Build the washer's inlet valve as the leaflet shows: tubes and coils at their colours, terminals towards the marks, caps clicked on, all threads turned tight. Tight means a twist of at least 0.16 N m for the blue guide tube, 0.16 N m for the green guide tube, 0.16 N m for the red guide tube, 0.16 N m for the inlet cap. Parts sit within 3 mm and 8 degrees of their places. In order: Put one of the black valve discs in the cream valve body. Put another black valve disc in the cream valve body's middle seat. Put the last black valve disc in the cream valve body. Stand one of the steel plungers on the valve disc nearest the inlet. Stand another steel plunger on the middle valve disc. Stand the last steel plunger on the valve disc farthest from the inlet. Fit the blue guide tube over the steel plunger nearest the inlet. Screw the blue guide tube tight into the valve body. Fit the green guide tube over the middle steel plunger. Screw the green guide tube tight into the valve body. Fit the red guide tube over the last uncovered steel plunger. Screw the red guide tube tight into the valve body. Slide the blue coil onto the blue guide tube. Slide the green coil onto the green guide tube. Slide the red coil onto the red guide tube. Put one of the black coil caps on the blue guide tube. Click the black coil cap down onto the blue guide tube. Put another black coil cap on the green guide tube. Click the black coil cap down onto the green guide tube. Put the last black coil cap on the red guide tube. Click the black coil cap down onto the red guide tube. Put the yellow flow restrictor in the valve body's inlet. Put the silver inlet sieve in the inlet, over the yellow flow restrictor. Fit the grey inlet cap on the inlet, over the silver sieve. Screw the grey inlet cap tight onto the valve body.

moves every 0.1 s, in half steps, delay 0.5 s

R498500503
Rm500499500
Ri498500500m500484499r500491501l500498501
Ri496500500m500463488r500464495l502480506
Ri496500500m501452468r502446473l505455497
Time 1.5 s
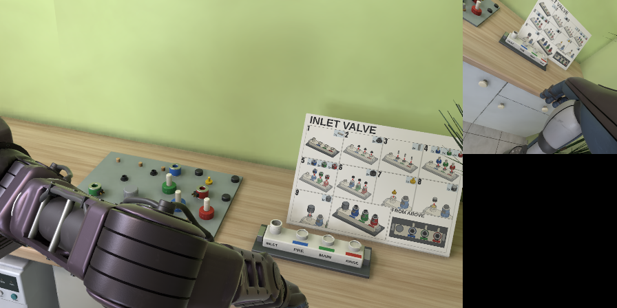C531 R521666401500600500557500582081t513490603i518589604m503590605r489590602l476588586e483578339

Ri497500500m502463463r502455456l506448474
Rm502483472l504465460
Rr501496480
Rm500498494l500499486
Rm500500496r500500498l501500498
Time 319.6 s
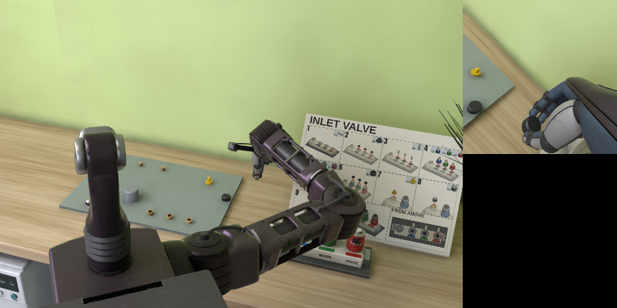C531 R526686545498599510513490599018t513518604i520549606m505548605r492533550l482533545e558657464

R579498419e511486399
R576502422t500513498m500494498r499501499e505494405
R571508430e500502418
R560514442
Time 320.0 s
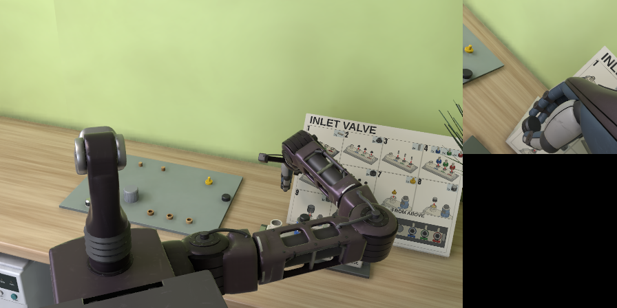C531 R543683528498600510513491599018t513518604i520549606m505548605r492534548l482534544e568652443

R539524459498498499500
R522530476
R507528490
R501520498
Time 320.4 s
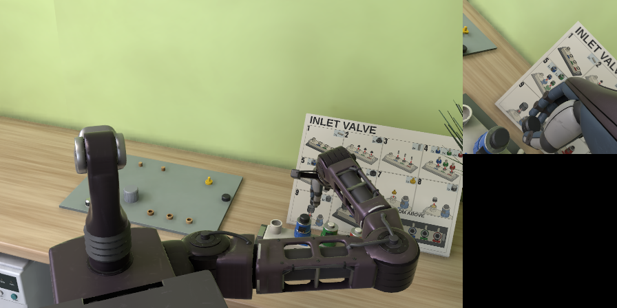C531 R559683512498600510513491599018t512517605i520548606m505548606r492535547l482535543e570648421

R496514502
R496510502
hold
hold
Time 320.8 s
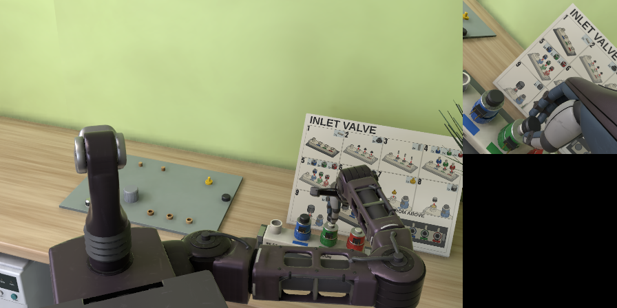C531 R567688504498600509512491599018t512517605i520548606m505548606r491535547l482535543e570649410

hold
R496500505
R494500508
R496500509
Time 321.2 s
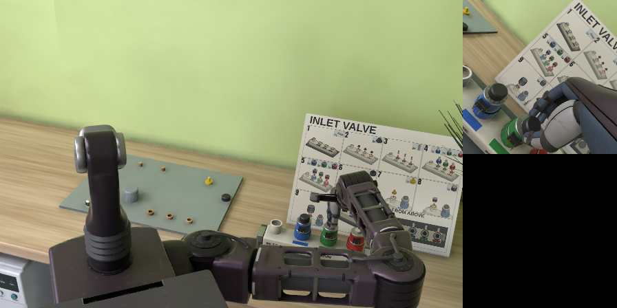C531 R567691504498600509512491599018t512517605i520548606m505548606r491535547l482535543e570649410

R497500508
R498502506
R499504504
R500506503
R499506502
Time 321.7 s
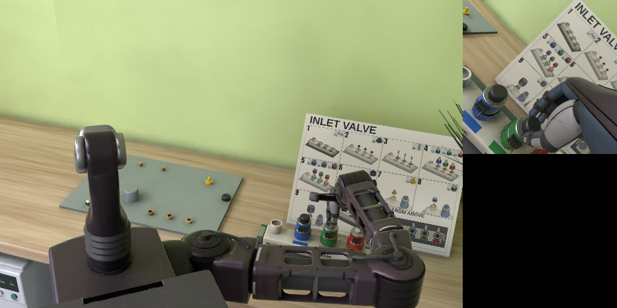C531 R567691505498600509512491599018t512517605i520548606m505548606r491535547l482535543e570649411

R497506500
R497508500
hold
Rt502514497m500494497r500501500
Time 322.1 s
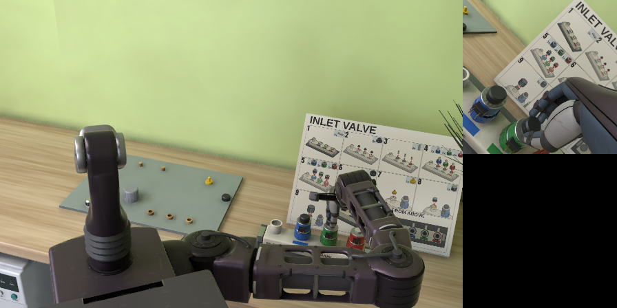C531 R567692506498600509512491599018t512517605i520548606m505548606r491535547l482535543e570650412

hold
hold
Rt501507499i499497499m500497499
R497500500500502500500t499500500i500499500m499500500r500499500
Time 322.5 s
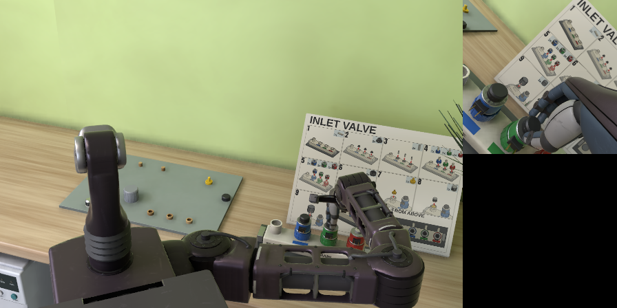C531 R567693506498600509512491599018t512517605i520548606m505548606r491535547l482535543e570650412

Rt500498500i500502500m500502500
Rt500496500i500504500m500504500
R496498499t500493499i500513499m500513499r500500501l500500501
R497494498t500495499r500500502l500499503
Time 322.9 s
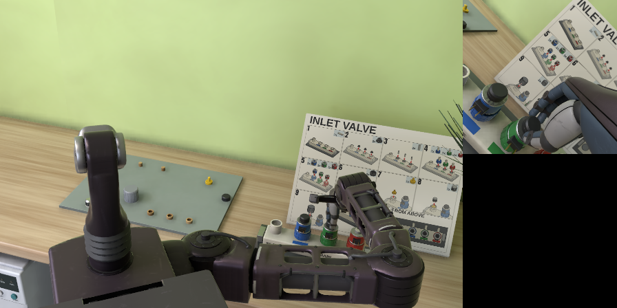C531 R567693506498600509512491599018t512518605i520548606m505548606r491536547l482535543e570650412

R496486495t500501500i500508500m500508500r500499505
R496484492t501506500i500502500r500499504l501499504
R495486494t501507500l500500503
R497490498m500499500r500500502
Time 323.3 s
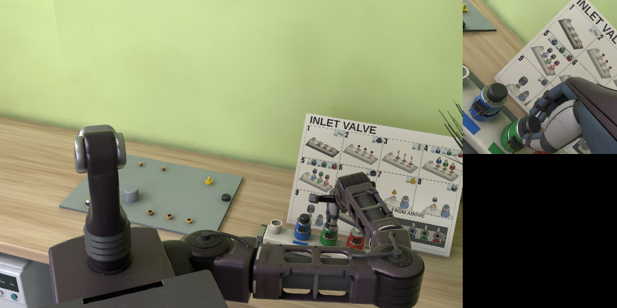C531 R567693506498600509513491599024t512515605i520551606m505551606r491535547l482535543e570650412

Rt500502500r500500502
Rl500500501
Rr500500502
hold
